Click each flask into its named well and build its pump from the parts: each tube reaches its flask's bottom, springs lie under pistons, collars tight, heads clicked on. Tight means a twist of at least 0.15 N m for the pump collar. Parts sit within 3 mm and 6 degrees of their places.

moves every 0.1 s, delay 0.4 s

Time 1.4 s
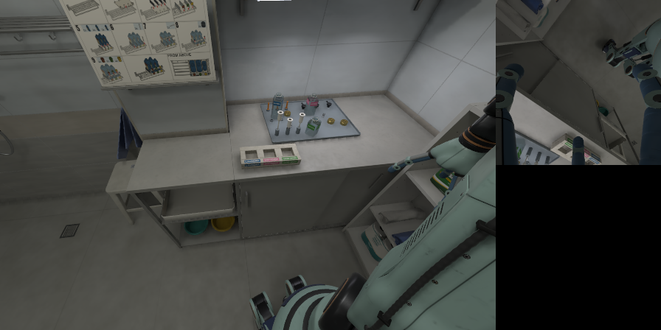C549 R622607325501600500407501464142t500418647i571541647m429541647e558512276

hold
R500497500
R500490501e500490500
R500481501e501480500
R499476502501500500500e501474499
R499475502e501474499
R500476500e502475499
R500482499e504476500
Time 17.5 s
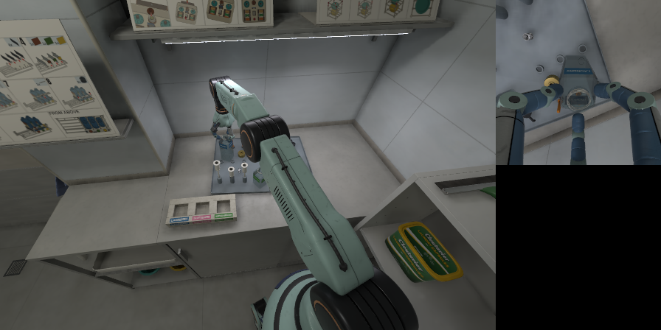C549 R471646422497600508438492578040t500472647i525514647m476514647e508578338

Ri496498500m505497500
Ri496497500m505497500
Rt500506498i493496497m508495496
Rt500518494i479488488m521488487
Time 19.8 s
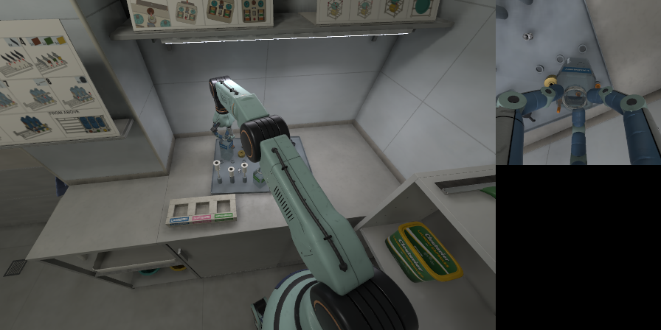C549 R471646422497600508438492578027t500472646i517511645m486509644e508578338

R500499500t500503499m500499499
R500498500i497496499m502498499
Rt500516494i482487490m517489490
Rt500527487i469480477m530482477
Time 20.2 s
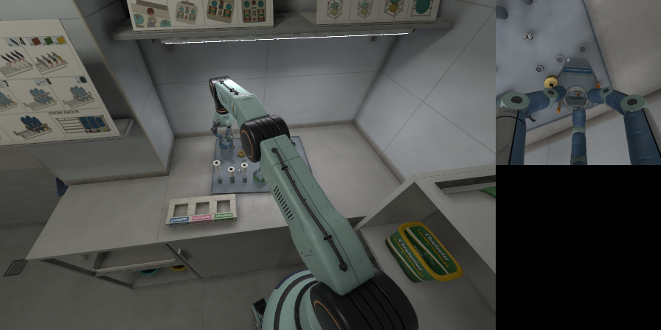C549 R471646422497600508438492578027t500474645i517512645m486509645e508578338

Rt500530483i467479472m532481473
Ri468480473m530482474
Rm529483475
Ri469479473
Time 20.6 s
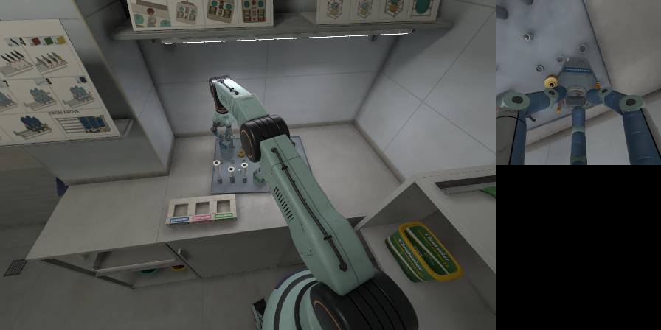C549 R471646422497600508438492578022t500475645i515511644m489507643e508577338

Rm529482475
hold
Rt500523489i475483482m523486483
Rt500508497i491494495m509495495
Rt500499500i501500500m499500500
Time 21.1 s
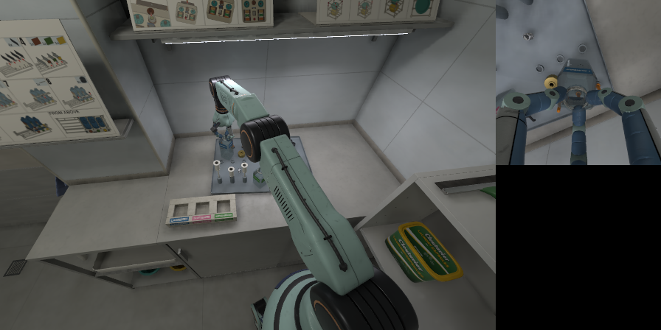C549 R471646422497600508438492578021t500475645i514511644m489507643e508577338

Rt500497500i502501500m498501500
Rt500496500i503502500m497502500
Rt500493500i510504500m488507501
Rt500494501i510504501m487507502
Rt500499501m490505502
hold
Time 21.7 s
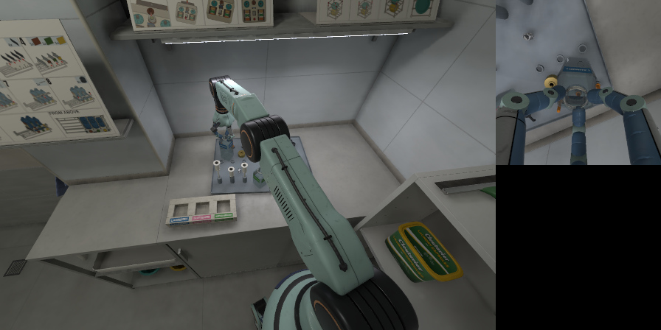C549 R471646422497600508438492578027t500472645i517512645m486509644e508577338

Ri502500501m498501501
hold
hold
R500491500m499500500
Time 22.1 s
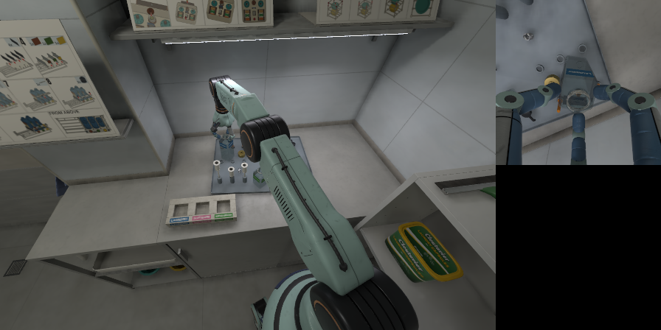C549 R471646422497600508438492578046t500467646i526516646m474515646e508577338

R500483499
R501480498
R501482498
R501489499
hold
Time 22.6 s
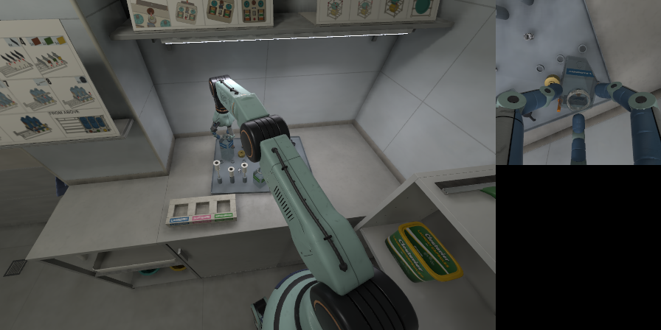C549 R471643422497600508438492578048t500468646i528516646m473516646e508576338

R500500500
hold
R500500500500499500500
R500499500500493499500
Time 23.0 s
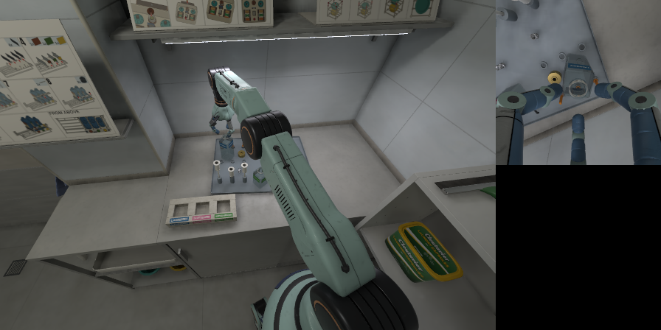C549 R472637422497600508438492578048t500468646i528516646m472516646e508574337

R500498500500487499500
R500498501501478499500
R500499502502470498500
R500500502502464498500
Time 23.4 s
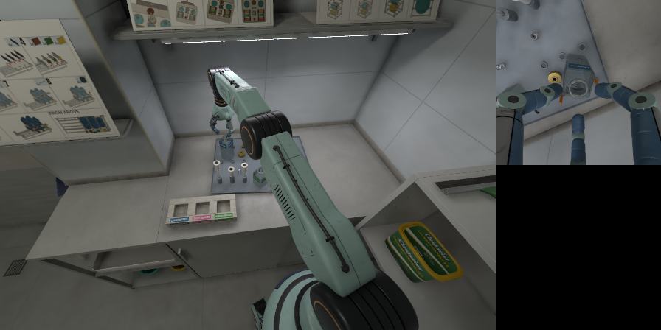C549 R472637422497600508435492576048t500468646i528516646m472516646e508575337

R500501502502462498500
R500502502502463498500
R500502502502467497500
R500502502502475498500
